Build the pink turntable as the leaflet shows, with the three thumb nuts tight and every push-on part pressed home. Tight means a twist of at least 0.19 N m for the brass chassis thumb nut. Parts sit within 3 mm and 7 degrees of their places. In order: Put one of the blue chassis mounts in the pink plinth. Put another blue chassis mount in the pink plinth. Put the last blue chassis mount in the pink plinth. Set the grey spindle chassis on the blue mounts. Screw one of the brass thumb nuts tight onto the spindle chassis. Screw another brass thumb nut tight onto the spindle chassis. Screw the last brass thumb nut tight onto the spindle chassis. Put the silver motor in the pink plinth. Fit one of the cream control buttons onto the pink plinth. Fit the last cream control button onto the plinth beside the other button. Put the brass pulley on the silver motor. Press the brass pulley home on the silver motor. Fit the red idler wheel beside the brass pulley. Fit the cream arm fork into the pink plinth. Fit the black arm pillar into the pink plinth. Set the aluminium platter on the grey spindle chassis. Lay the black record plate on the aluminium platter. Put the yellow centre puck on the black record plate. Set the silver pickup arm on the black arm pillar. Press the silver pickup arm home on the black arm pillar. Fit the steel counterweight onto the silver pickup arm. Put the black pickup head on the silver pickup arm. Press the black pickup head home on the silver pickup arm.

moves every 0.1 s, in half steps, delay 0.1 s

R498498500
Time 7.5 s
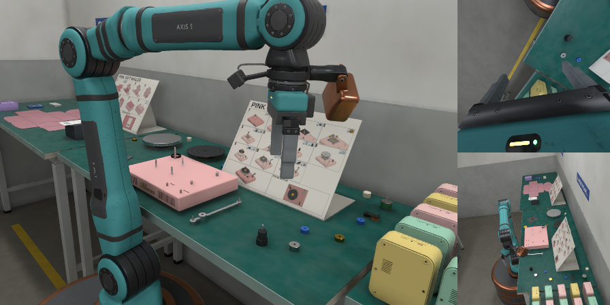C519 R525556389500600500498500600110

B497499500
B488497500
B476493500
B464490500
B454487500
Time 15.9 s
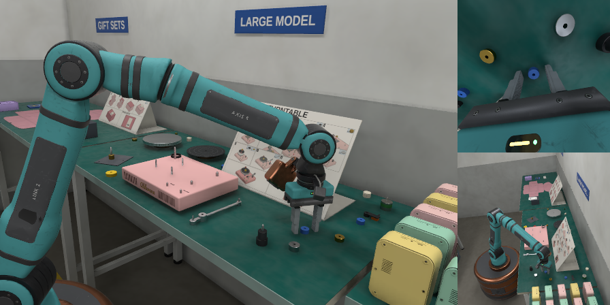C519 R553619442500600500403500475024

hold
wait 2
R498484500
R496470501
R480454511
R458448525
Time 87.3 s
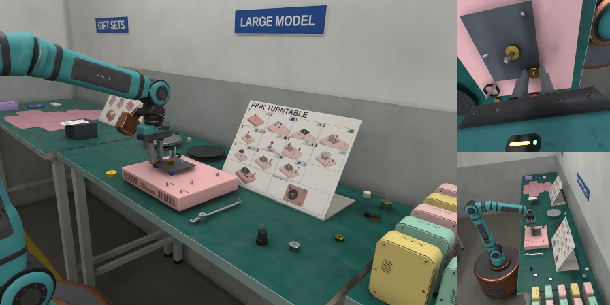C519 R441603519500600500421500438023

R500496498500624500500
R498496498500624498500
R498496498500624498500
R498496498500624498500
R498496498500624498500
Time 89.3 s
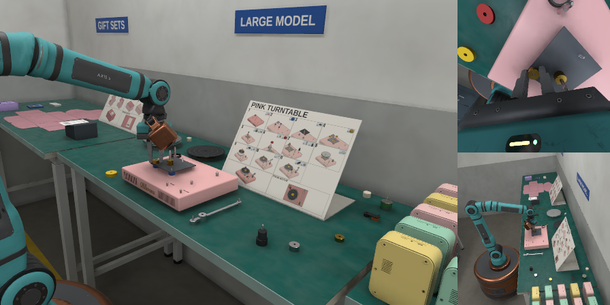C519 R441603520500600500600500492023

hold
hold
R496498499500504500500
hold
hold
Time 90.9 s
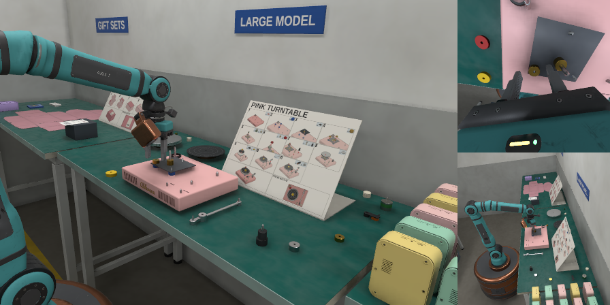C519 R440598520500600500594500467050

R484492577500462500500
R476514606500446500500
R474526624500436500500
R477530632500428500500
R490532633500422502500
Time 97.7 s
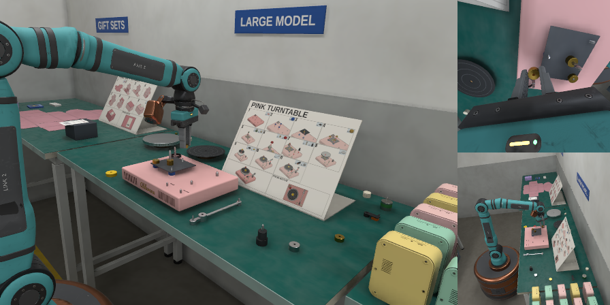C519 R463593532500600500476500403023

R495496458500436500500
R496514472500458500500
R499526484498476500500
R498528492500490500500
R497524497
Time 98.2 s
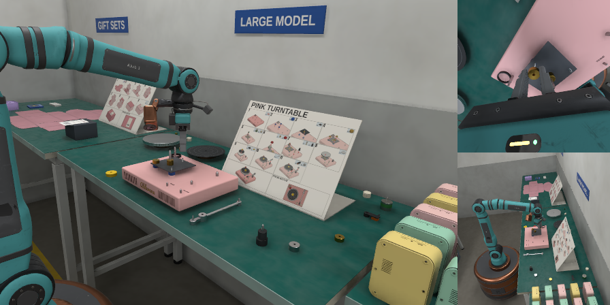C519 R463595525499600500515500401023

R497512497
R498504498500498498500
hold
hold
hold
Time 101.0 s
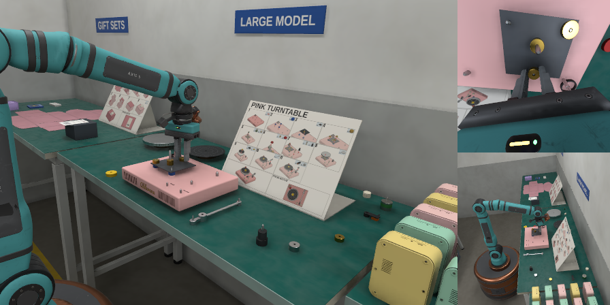C519 R462602525500600500421500561023

R498502498500632498500
R498502498500632498500
R498502500500632498500
R498502500498632498500
R498502500498632500500
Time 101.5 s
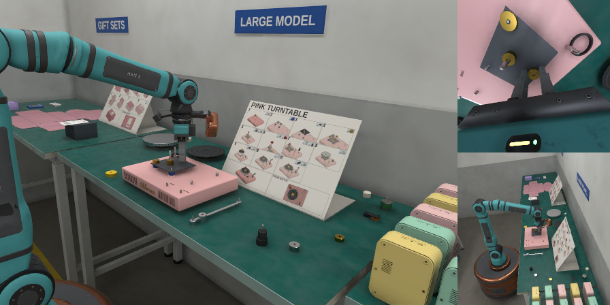C519 R462602525500600500511500599023

R498502500498632500500
R500502498498632500500
R500502498498632500500
R500502498498632500500
R500502498498632500500
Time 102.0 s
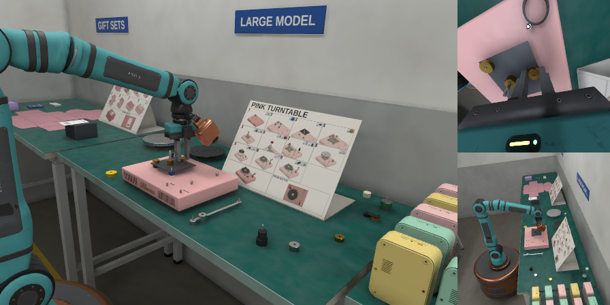C519 R462602525500600500591500542023

R500502498500632500500
R500502498500624500500
R500502498500586500500
hold
R498502498500512502500
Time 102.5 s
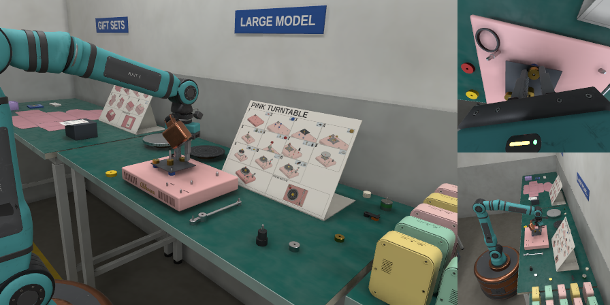C519 R463602525500600500591500458023

hold
hold
R498502498500500500510
hold
hold
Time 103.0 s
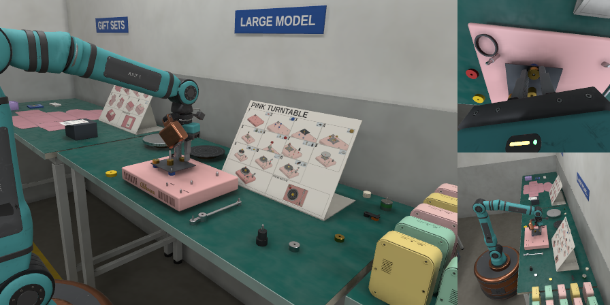C519 R463603525500600500590500456033

hold
R498496498500494500500
R498496498500454500500
R498496498500410500500
R499498496500378500500
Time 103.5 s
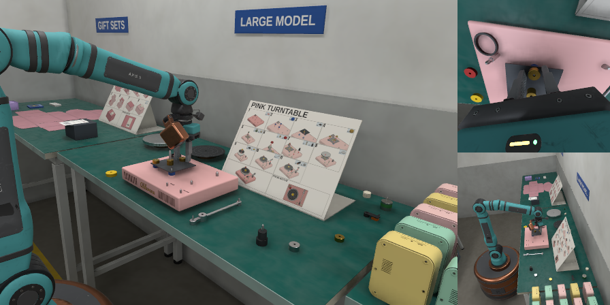C519 R463603526500600500596500471033

R499498496500370500500
R499498496500368500500
R498498498500366500500
R498498498500366500500
R498498498500366500500
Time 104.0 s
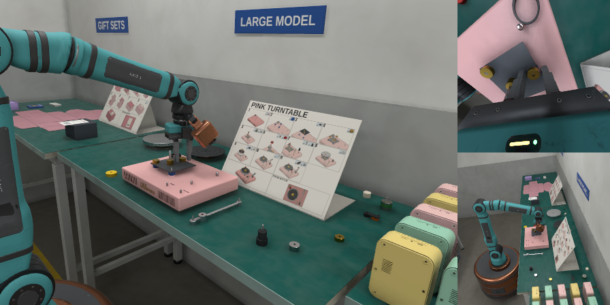C519 R463603525499600499575501566033

R498496498502368500500
R498496498502368500500
R499496496502368500500
R499498496500366500500
R499498496500366500500
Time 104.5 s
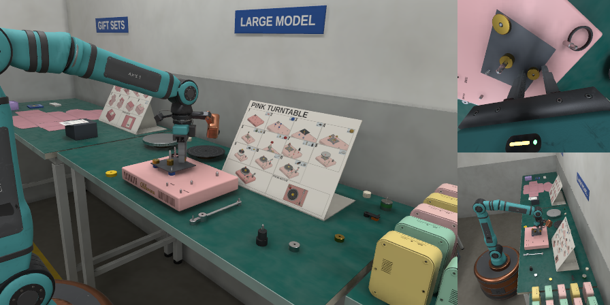C519 R463603525500600499481501598033

R498498498500368500500
R498498498502368500500
R498498498500368502500
R500496498500368502500
R500496498500368502500
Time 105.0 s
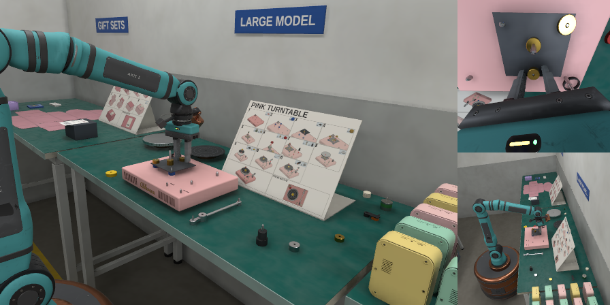C519 R463603525501600500405501532033

R498498498500366500500
R498498498500366500500
R498498498500366500500
R500496498500368502500
R498498498500368502500
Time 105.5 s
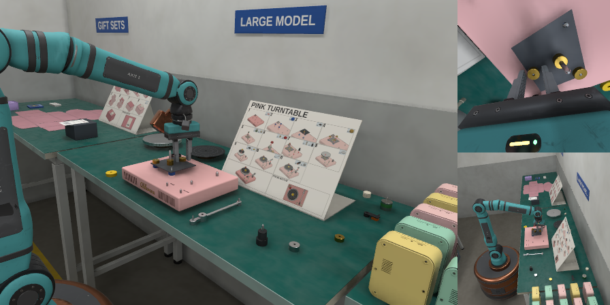C519 R463603525501600500425501434033

R498498498500368500500
R498498498500368500500
R498496498500374500500
R500496498500414500500
R500498498500458500500
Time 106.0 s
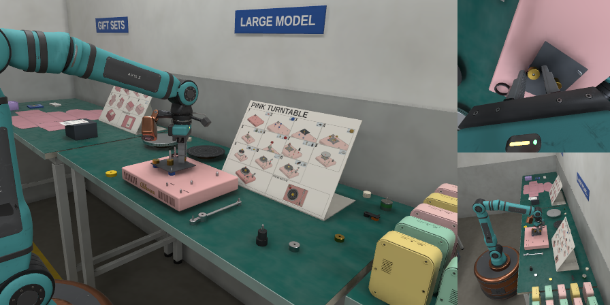C519 R463603525500600501516501401033

hold
R498498498500498500467
hold
hold
hold
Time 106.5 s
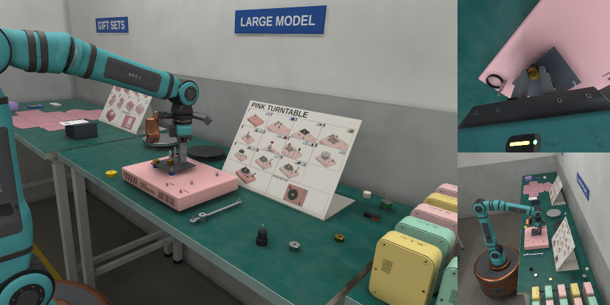C519 R463603525499600501526501403022

R498496498500508500500
R498496498500548500500
R498496498500592500500
R498496498500622500500
R498496498500630500500
R498496498500632500500
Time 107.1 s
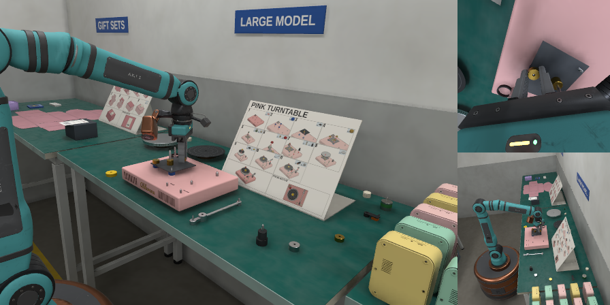C519 R463603525500600501471500404022

R498496498500632500500
R498496498500632500500
R498496498500632500500
R498496498500634500500
R498496498500634500500
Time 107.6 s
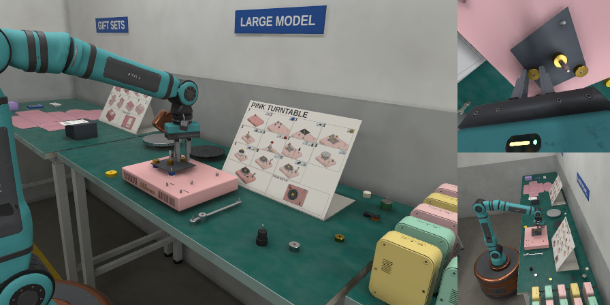C519 R463603525500600500403500477022

R498496498500634500500
R498496498500632500500
R498496498500632498500
R498496498500632498500
R498496498500634498500
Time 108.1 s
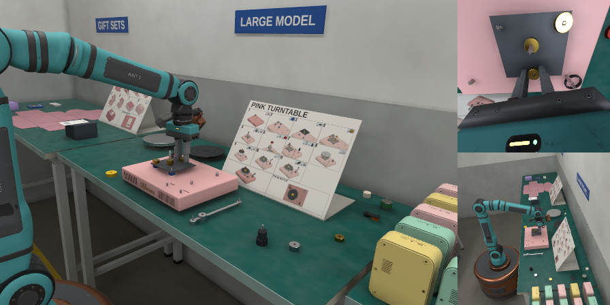C519 R463603525500600500424500565022

R500496498500634498500
R500496498500634498500
R500496498500632498500
R498496498498632498500
R498496498498632500500
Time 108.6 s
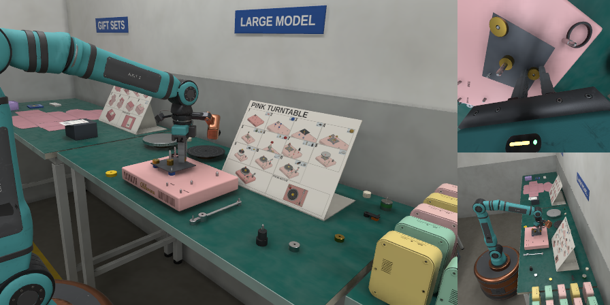C519 R463603525500600500518500598022

R498496498498634500500
R498496498500634500500
R498496498500632500500
R498496498500632500500
R498496498500632500500
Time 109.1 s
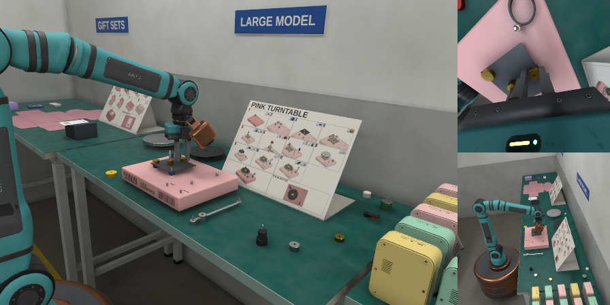C519 R463603525500600500597500524022

R498496498500626500500
R498496498500588500500
hold
hold
hold
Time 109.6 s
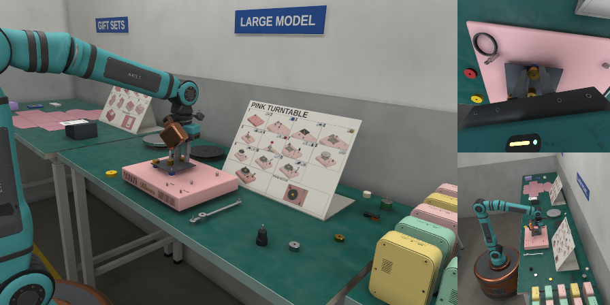C519 R463603525500600500590500456022

hold
R498496498500500500511
hold
hold
hold
R500498498500474500500
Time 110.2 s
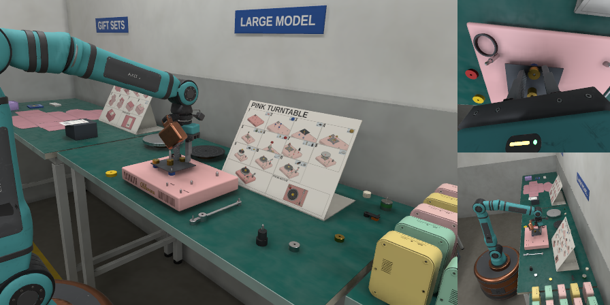C519 R462603525500600500590500456033

R500498498500430500500
R500498498500392500500
R497496497500372500500
R497496497500368500500
R498496498500366500500
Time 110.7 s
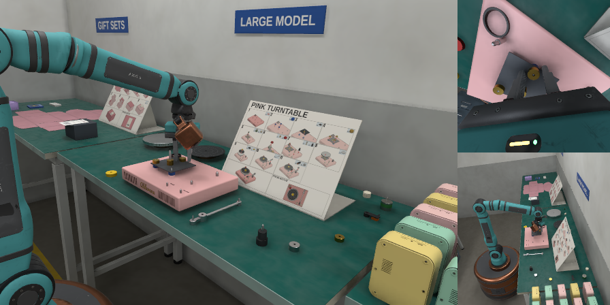C519 R463603525499600500598501520033

R498498498500368500500
R498498498500368500500
R500498498502368500500
R500498498502366500500
R500498498502366500500
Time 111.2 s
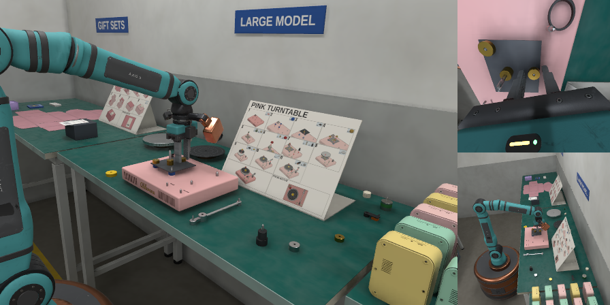C519 R463603525500600499532501595033

R498496498500366500500
R498496498500368500500
R498498498500368500500
R500498498502368500500
R500498498502368502500
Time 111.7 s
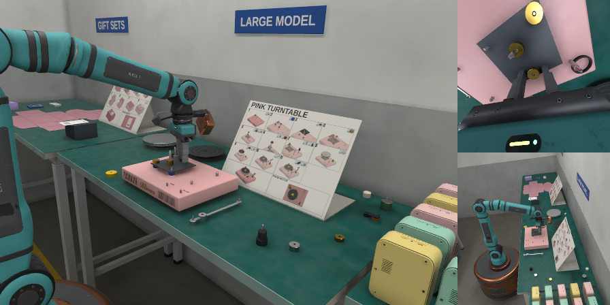C519 R463603525501600499434501575033

R500496498500368502500
R498498498500366500500
R498498498500366500500
R497498497500366500500
R500496498500368502500
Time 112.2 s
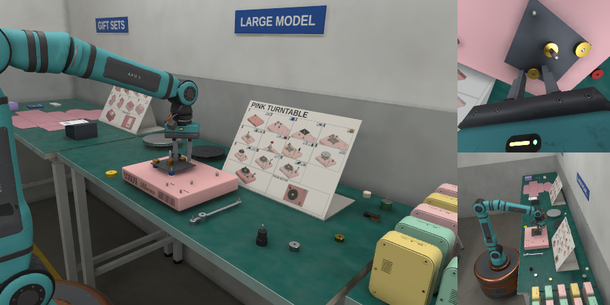C519 R463603525501600500400501491033

R498496498500368502500
R498498498500368500500
R498498498500368500500
R498498498500368500500
R500498498500366500500
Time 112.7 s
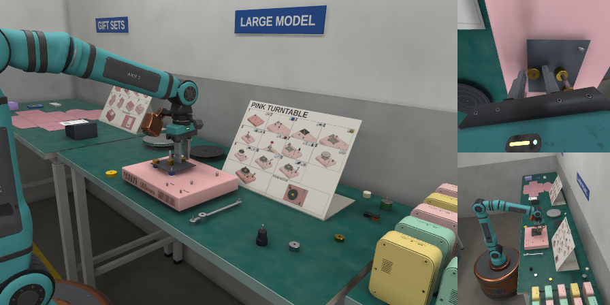C519 R463603525500600501467501406033

R500498498500392500500
R498496498500436500500
R498496498
hold
R500498498500500500467
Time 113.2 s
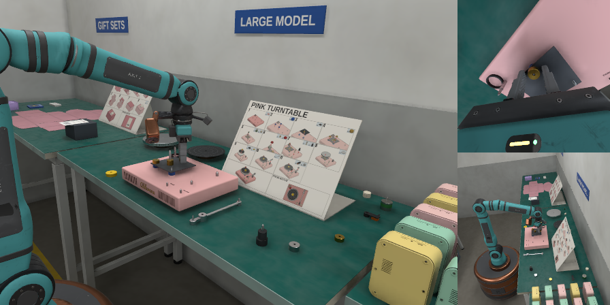C519 R463603525499600501526501403033

hold
hold
R498498498
R498498498500526500500
R498498498500570500500
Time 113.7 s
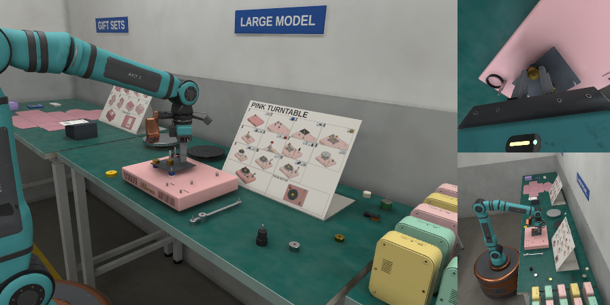C519 R463603525499600501525501403022

R498498498500610500500
R498498498500628500500
R498498498500632500500
R498498498500632500500
R498498498500632500500
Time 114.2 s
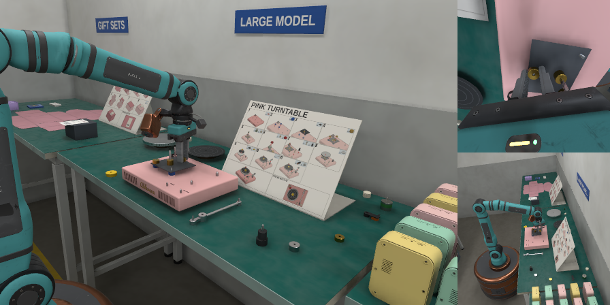C519 R463603525500600501443500418022

R498498498500632500500
R498498498500634500500
R498498498500634500500
R498498498500634500500
R498498498500632500500
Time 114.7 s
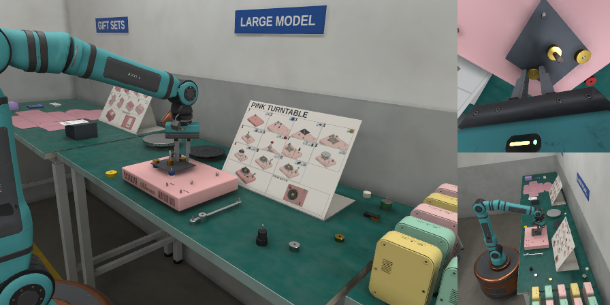C519 R463603525500600500400500509022

R498498498500632500500
R498498498500632500500
R498496498500632498500
R498496498500634498500
R498496498500634498500
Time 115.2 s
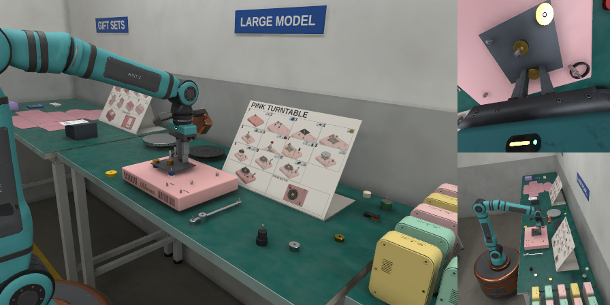C519 R463603525500600500457500590022

R498496498500634498500
R498496498500632500500
R498496498500632500500
R498496498500632500500
R498496498500632500500
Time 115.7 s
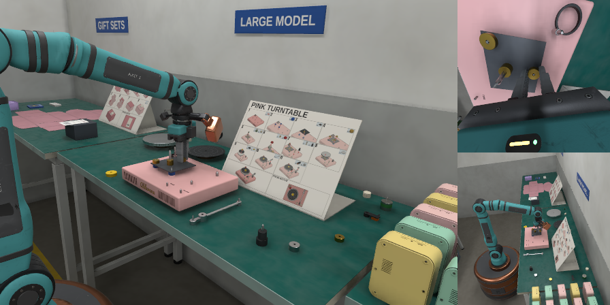C519 R463603525500600500556500583022

R498496498500634500500
R498496498500634500500
R498496498500634500500
R498496498500632500500
R498496498500608500500
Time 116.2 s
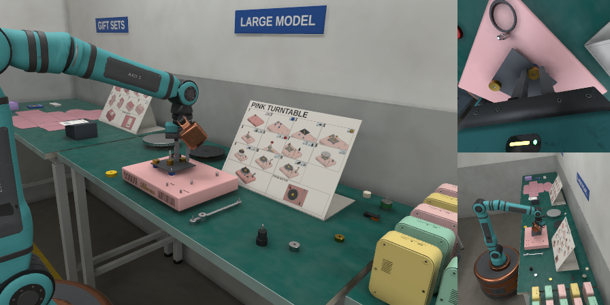C519 R463603525500600500600500492022

R498496498500564500500
hold
hold
hold
R498496498500500500511
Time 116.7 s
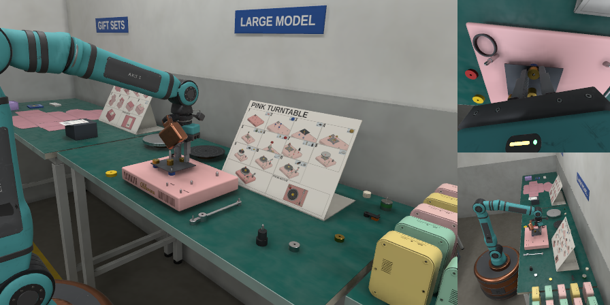C519 R463603525500600500590500455022

hold
hold
hold
R500498498500492500500
R500498498500452500500
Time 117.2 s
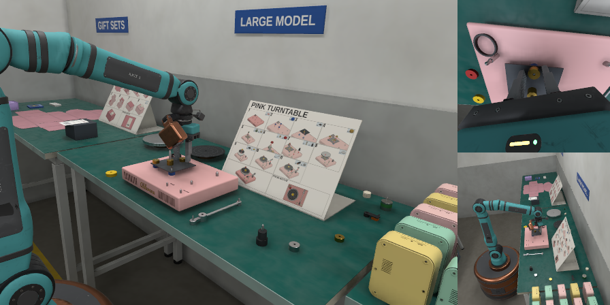C519 R463603525500600500590500456033

R498498498500408500500
R498498498500378500500
R498498498500370500500
R500498498500368500500
R500496498500368500500
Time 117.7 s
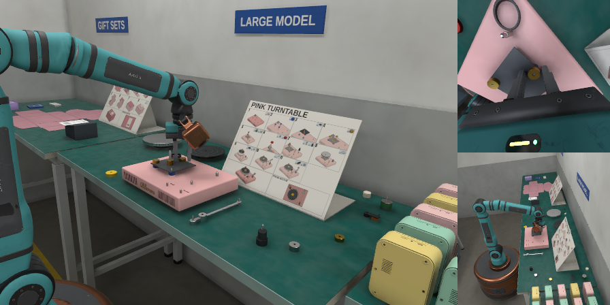C519 R463603525499600499592501540033

R498496498502366500500
R498496498502366500500
R497498497502366500500
R499498496500368500500
R500498498500368500500
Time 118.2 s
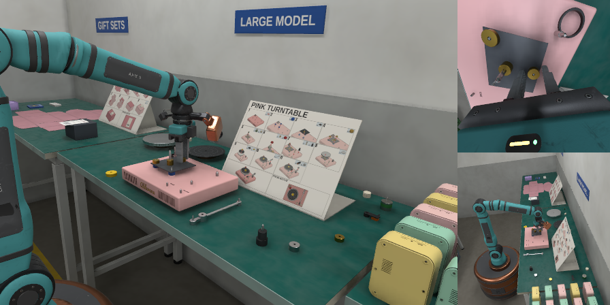C519 R463603525500600499511501599033

R500498498500368500500
R498498498502368500500
R498496498502368500500
R498496498502366500500
R500498498500366500500
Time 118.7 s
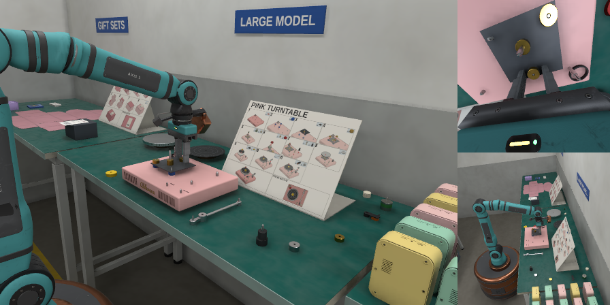C519 R463603525501600500420501560033

R500498498500366500500
R500498498500368502500
R498496498500368502500
R498498498500368500500
R498498498500368500500
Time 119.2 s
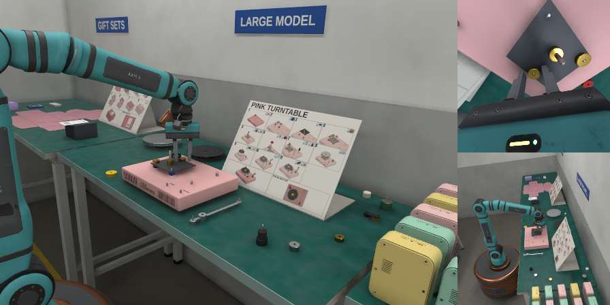C519 R463603525500600500408501461033

R498498498500368500500
R498496498500366500500
R498496498500366500500
R498498498498366500500
R500498498498376500500
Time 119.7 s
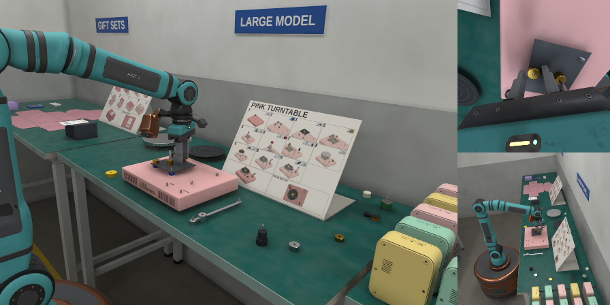C519 R462603525500600501488501401033

R500498498500414500500
R498496498500458500500
hold
R498498498500500500467
hold
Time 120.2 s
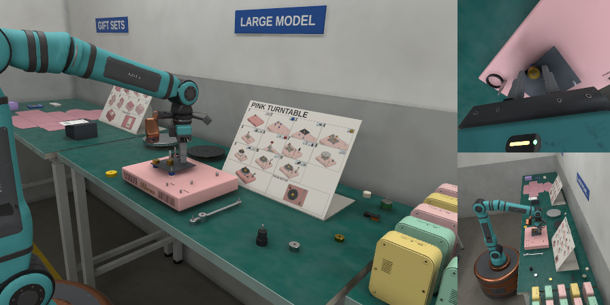C519 R462603525500600500526500403029

hold
R498498498500500500500
R498498498500508500500
R498498498500546500500
R500498498500590500500
R500498498500622500500
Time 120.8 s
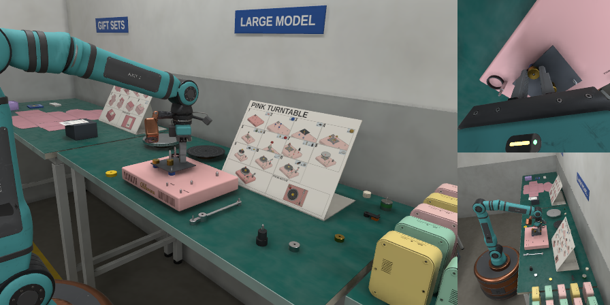C519 R463603525500600500510500400023

R500498498500630500500
R500498498500632500500
R500498498500632500500
R498498498500634500500
R498498498500634500500
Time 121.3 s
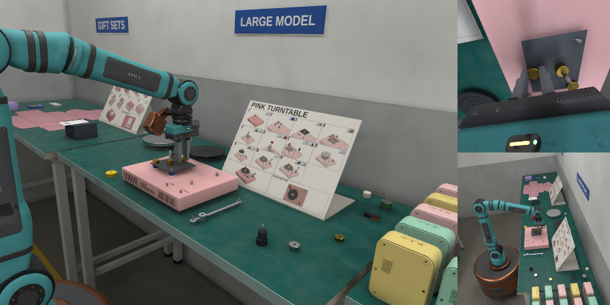C519 R463603525500600501420500439023

R498498498500634500500
R498498498500632500500
R498498498500632500500
R498498498500632500500
R498498498500634500500
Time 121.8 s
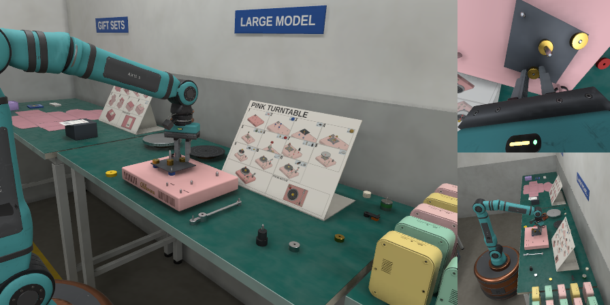C519 R463603525500600500404500529023

R498498498500634500500
R498496498500632500500
R498496498500632500500
R498496498500632500500
R498496498500634500500
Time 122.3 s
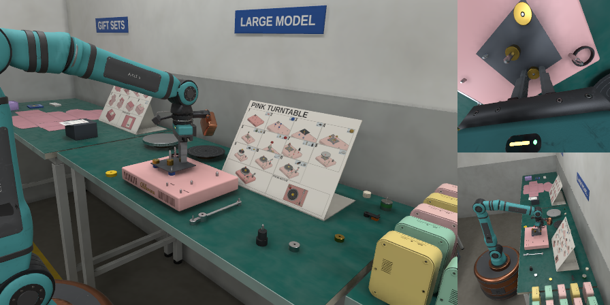C519 R463603525500600500487500599023

R498496498500634500500
R498496498500634500500
R498496498500632500500
R498496498500632500500
R498496498500632500500
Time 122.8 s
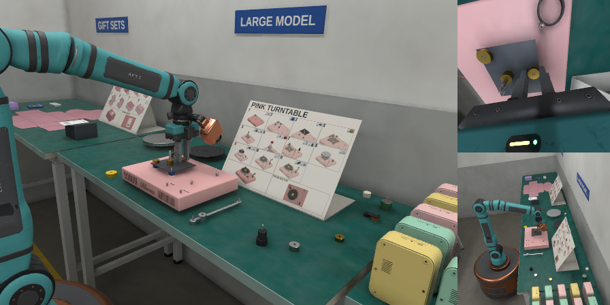C519 R463603525500600500579500561023

R498496498500634500500
R498496498500634500500
R498496498500626500500
R498496498500586500500
R498496498500542500500
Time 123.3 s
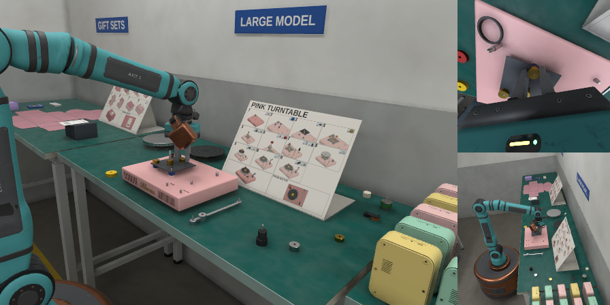C519 R463603525500600500594500465023

hold
hold
hold
R498496498500500500510
hold
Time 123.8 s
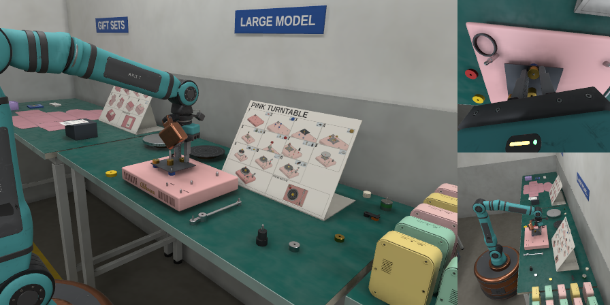C519 R463603525500600500590500456026

hold
hold
R500498498500476500500
R500498498500434500500
R500498498500398500500
